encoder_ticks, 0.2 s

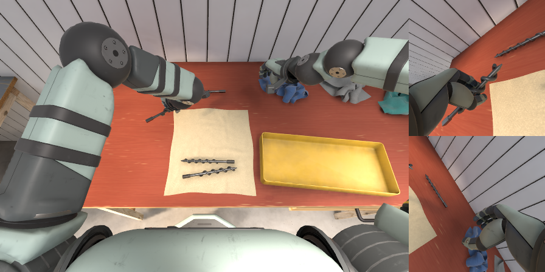R joints 124 45 44 108 31 15 -47, 573 -201 1030, 13 4 -99, 96 26 14, 42, tips 13 12 104, 18 67 105, 3 67 105, -10 67 102. L joints 112 -8 32 88 54 5 41, 553 109 909, 0 0 -100, -80 -60 0, 3, tips 13 -29 103, 18 -45 104, 3 -45 103, -10 -47 101. Torso joints 800. Base. Head 0 62. Camera 120 -1 1514, 47 0 -88, 0 -100 0
3455,2555,2551,3276,2396,2222,1510,42,13,12,104,18,67,105,3,67,105,-10,67,102,3317,1953,2408,3052,2660,2104,2510,3,13,-29,103,18,-45,104,3,-45,103,-10,-47,101,800,0,0,2048,2049,2753

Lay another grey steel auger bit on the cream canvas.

3455,2555,2551,3276,2396,2222,1510,42,13,12,104,18,67,105,3,68,105,-10,67,102,3335,1935,2427,3117,2657,2143,2524,0,14,-38,101,17,-36,101,3,-46,103,-10,-45,100,800,0,0,2048,2050,2752
